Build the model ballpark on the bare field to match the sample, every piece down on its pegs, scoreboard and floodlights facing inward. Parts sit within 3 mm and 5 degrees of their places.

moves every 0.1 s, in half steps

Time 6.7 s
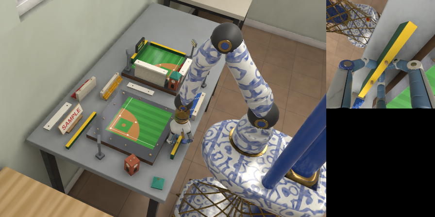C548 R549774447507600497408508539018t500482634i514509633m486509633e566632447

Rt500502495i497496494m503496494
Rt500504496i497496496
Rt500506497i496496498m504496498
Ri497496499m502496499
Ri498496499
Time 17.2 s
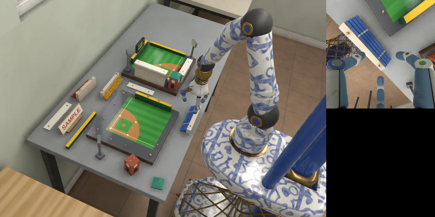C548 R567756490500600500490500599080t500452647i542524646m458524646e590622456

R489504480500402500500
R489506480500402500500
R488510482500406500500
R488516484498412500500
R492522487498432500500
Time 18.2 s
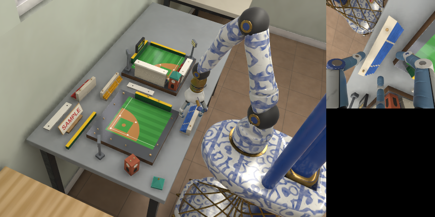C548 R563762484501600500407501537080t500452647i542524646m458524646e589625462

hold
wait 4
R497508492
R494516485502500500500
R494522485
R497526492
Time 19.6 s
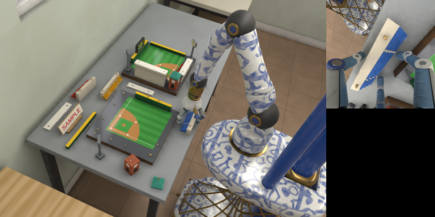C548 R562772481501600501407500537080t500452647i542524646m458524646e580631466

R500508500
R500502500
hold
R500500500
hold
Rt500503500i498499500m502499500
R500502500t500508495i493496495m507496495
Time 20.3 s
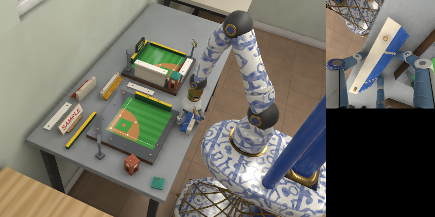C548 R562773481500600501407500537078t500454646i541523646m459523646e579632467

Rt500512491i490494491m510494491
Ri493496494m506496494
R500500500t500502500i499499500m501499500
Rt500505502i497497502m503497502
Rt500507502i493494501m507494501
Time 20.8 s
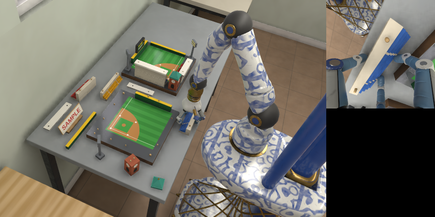C548 R562774481500600501407500537066t500458642i534521642m466521642e579632467

Rm507494499
Rt500509497i494493497m506494497
R500496500
R498474500500496502500i497494498m503494498
R490446499500490502500i496495498m504495498
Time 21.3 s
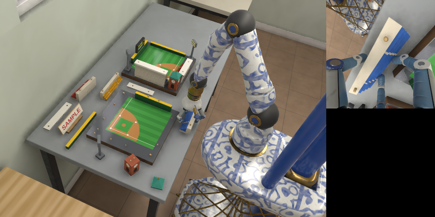C548 R562772481500600501407500536059t500458643i530520641m470520641e580631466

R474424498500474500500
R456416500500456500500
R441426500500440500500
R433442500500432500500
R425456499500426498500
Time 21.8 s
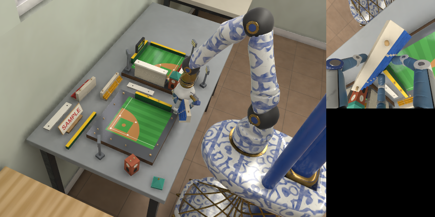C548 R548752481499600501401500488058t500459642i529520640m472519640e590623457

R423466499500424498500
R421476499498422500500
R421482499498422502500
R421488499500422502500
R422492497500422500500
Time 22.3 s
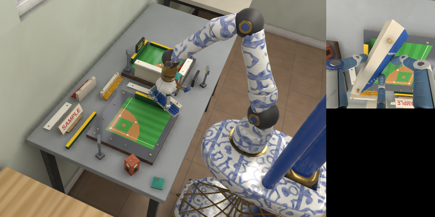C548 R527746480500600500433500426056t500459642i528520640m472520640e585627463

R422496497500422500500
R421498499500422502500e468538540
R421500499500422502500
R421504499500422502500
R421508499502422502500
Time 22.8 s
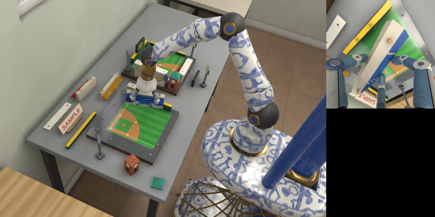C548 R506747479500600499499499400056t500459642i528520640m472520640e575638472

R421510499502422502500
R421514499500422502500
R421518499500422500500
R421522499502422502500
R424526497502424502500
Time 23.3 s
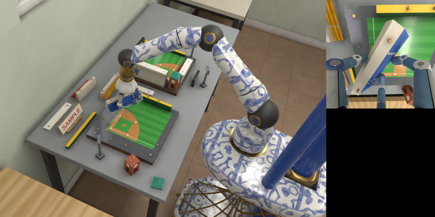C548 R486752479501600499565499424056t500459642i528520640m472520640e562654478

R428534498502426502500
R432540498500432502500
R448542498500450502500
R468540499502470502500
R486524500502486502500
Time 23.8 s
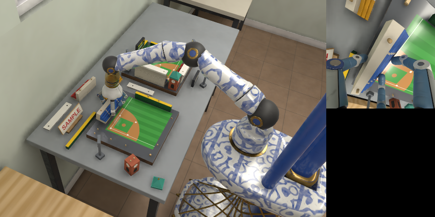C548 R473762479501600499592499460056t500459642i528520640m472520640e550673476

R496508499
R500500500502500502500
hold
hold
hold
R500498500499500496500
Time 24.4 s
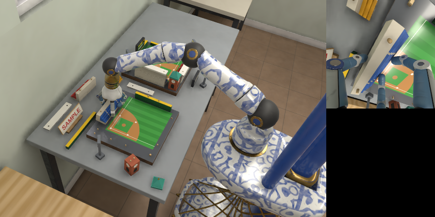C548 R472763479500600500592500461056t500459642i528520640m472520640e550674475

R498500500496500489500
R498502502494500485500
R500502502494500485500
R500504500497500490500
R500506498
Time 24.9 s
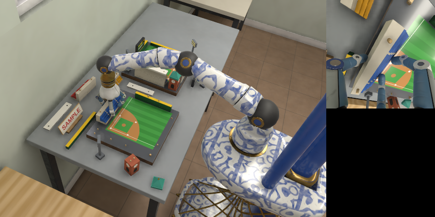C548 R472763479511599496591488461056t500459642i528520640m472520640e545682471

R500508500
R500508500
R500510500
R500510500
R500510500
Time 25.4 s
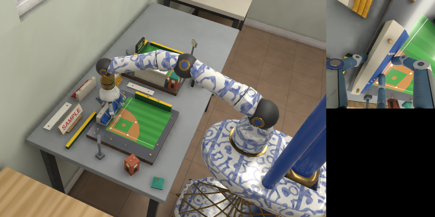C548 R473766479511599496591488461056t500460642i528520640m472520640e544684471

R500508500
hold
R500498500
hold
hold
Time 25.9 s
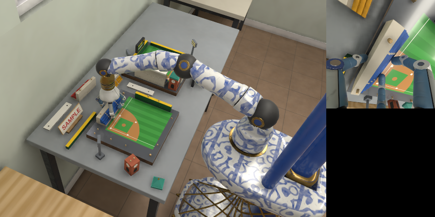C548 R473767479511599496591488461056t500460642i528520640m472520640e544684471

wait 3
Rt500507498i498496499
R500502500t500506499i500496500m500497500
Rt500500502i506500504m494500504
Rt500494504i512503506m488503506
Rt500493504i514504506m486504506
Rt500493503i512504504m488504504
Rt500497501i509503502m492502502
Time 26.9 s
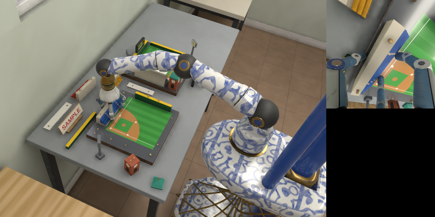C548 R472767479511599496591488461078t500453646i540524647m460524646e544684471

R500500500i502501500m498501500
R500494500t500502500i497498500m503498500
R500464500t500507497i491495495m509495495
R502430502t500511492i490494492m511494492
R510422512500502502500t500512490i490494489m511494489
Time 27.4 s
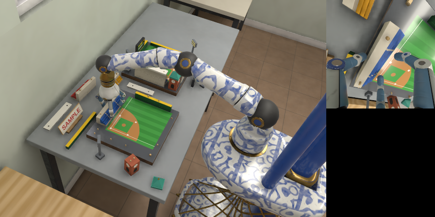C548 R472760479511599496591489461067t500458644i536520643m465520643e545680471

R520434527500506502500t500512489i489494489m510494489
R541448554501512504500t500504499i490495493m509495493
R558460575503516507500t500497504i499500501m500500501
R570472589503518507500t500500502i497498498m503499498
R571482593503520507500t500499499i497498499m503498499
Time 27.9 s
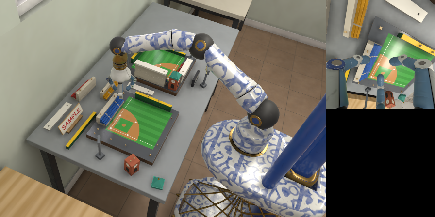C548 R484747494505600497587494451048t500465639i526515635m474515635e558665481

R569492593503520507500t500507493i499500497m501500497
R566500586503518507500t500505495i497499499m503498500
R553510568503514505500m502499500
R536516546502510502500e533500525
R517510523t500502500i499499500
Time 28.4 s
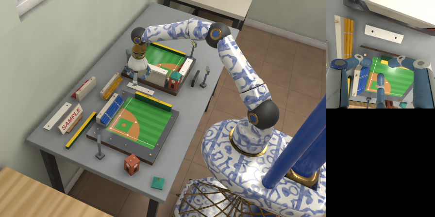C548 R498748514500600500579500439037t500471633i522513632m478513633e572659490

R507504509t500503499m502499499
R500500500502500500500t500505498i496497498m504498498
Rt500501500i500499500m501500500
Rt500501501i501500501m499501501
Ri502501501
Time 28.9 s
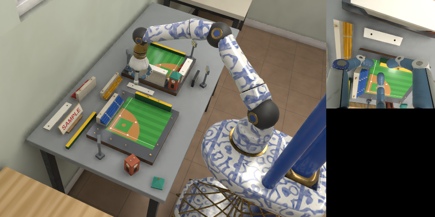C548 R499748515500600500579500439033t500475632i521512632m480512632e573659491

B504499506
B511497516
B518496528
B525495538
B531493547
